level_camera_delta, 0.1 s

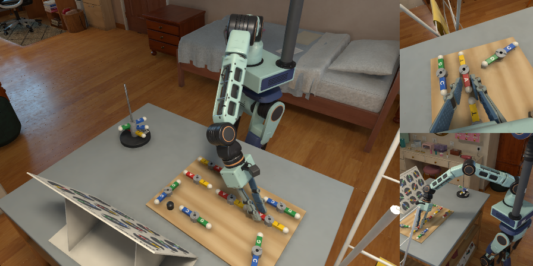R 169 765 557, 42 85 -33, -61 0 -79, 26. Base. Camera 1641, -1 63 78, 100 2 0

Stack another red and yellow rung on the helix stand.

R500500500500500500474 B500500500
